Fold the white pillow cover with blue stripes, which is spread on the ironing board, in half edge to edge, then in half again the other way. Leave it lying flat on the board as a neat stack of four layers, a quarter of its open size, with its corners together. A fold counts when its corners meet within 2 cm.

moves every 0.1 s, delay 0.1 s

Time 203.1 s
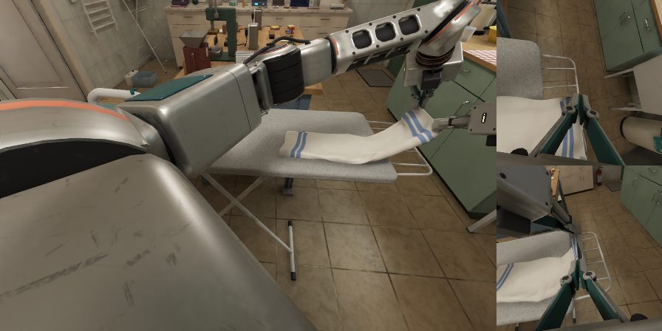C544 R620570363506559581600500493002e618536226 L622571392548581533585466460003e510537353

R454468509500498500500 L459472509491497491500
R446473511500497500500 L452475511491497490500
R442480512500497500500 L447480512491496490500
R442495511500497500500 L445491512491496491500
R443510511500497500500 L444503511492497492500
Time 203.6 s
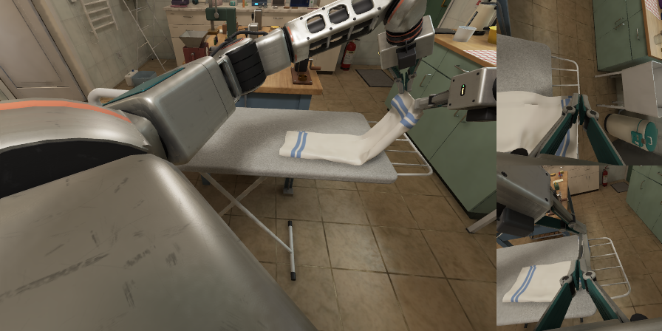C544 R602558367503559581600500497002e613529231 L606560396557578527582452468002e491538365

R447525510500496500500 L446518511494498494500
R451534509 L449530510496499495500
R455540508500496500500 L452539509497500497500
R457542507501496500500e488519514 L455544508498500498500
R459543507501495500500 L456546508
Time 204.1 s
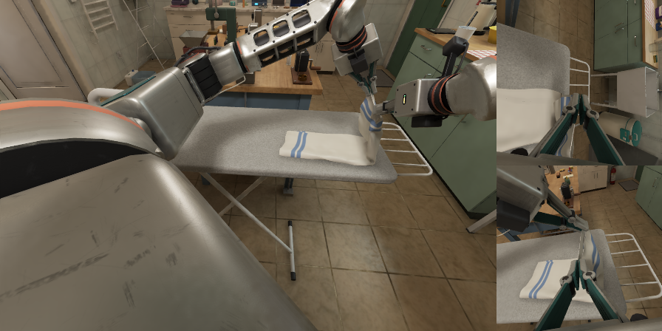C544 R581567371499559581600500501002e607531238 L585566400563574524578442475002e467548373

R459543507501495501500 L458548507
R460540507501495501500 L458548507
R459536507501494501500 L458546507
R462529507502494500500 L460540507
R466523506502494500500 L465531506
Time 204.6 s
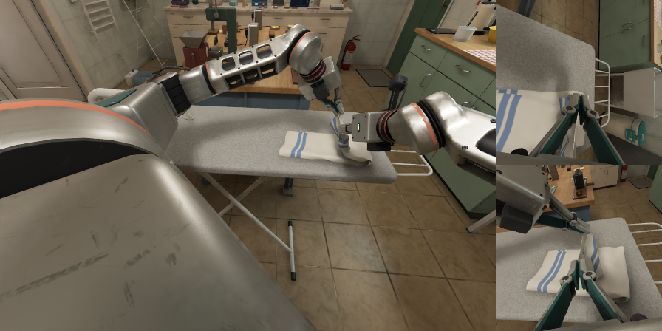C544 R563584374493558581600500509002e601542244 L567587403563574523577441475002e443559372

R474517505502496500500 L473523505
R481512504502497500500 L480517503
R489507502 L488511502
R494503501
hold
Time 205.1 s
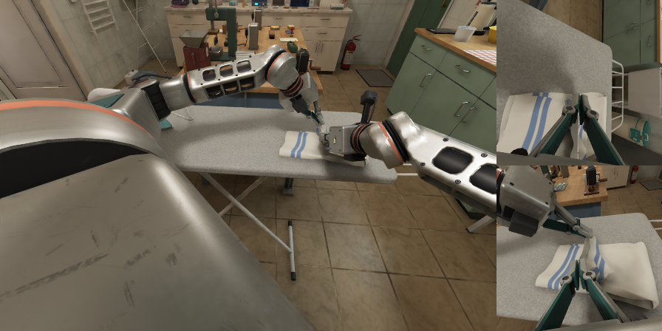C544 R554590376489556582599500513002e598547247 L557595405563574523577441475002e435560371

hold
hold
L500500501500500500513
hold
hold
hold
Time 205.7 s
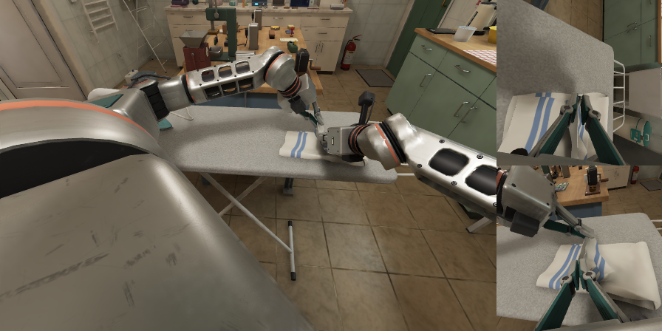C544 R554590376489556582599500514002e597547247 L557595405563574523577441475015e435560371

L500500499500500500506
L499499499
L497497499
L492492498
L488487496501500502500
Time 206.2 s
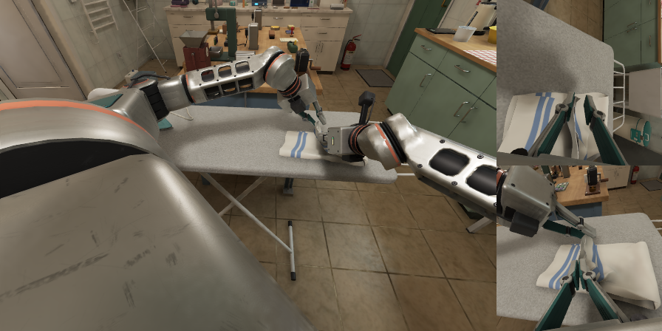C544 R554590376489556582599500514002e597547247 L557595405563574523577441475022e434560371

L485485496503500507500
L484486498506500512490
L485490500508499518500
L485492501509499521500
L486496502510499523500
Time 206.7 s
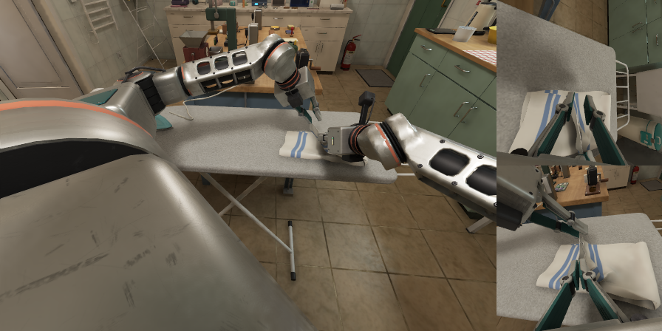C544 R554590376489556582599500513002e597547247 L551590404556579527583451473016e434556371

L485501503510499524500
L486508503510499524500
L486513504510499524500
L488518504509499521500
L491519503507500517500
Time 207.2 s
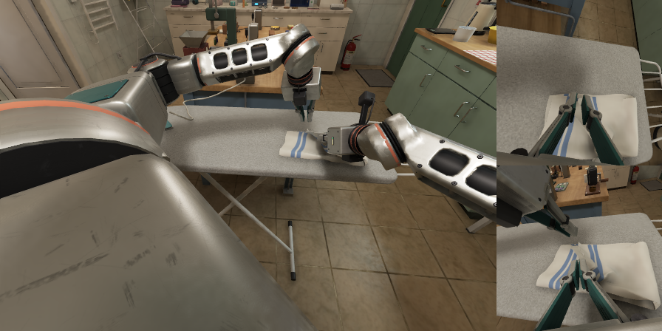C544 R554590376489556582599500513002e597547247 L545592405526588540594486469012e446549374

L494520502505500511500e513494501
L496518501e507495501
L498512501
L499507500500500501500
hold
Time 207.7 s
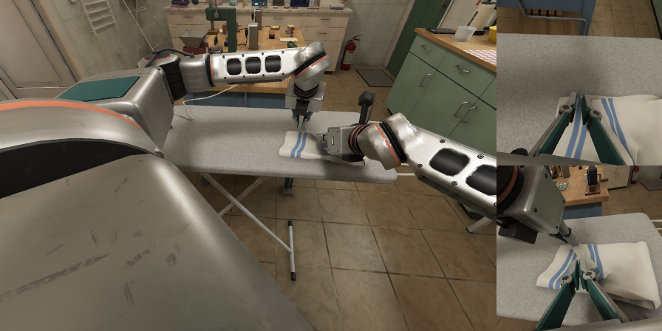C544 R553590376489556582599500514002e597547246 L543598406515588545595500469012e449547374

hold
hold
L496501501500500500495
L492502503500500500488
L489505504
L489508503
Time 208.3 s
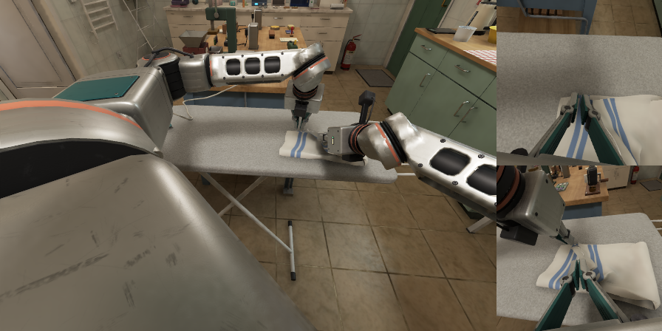C544 R554590376489556582599500514002e597547246 L542599406515588545595500469000e447547374

L493511502
L497512501
L499511500
L499509500
L498506500
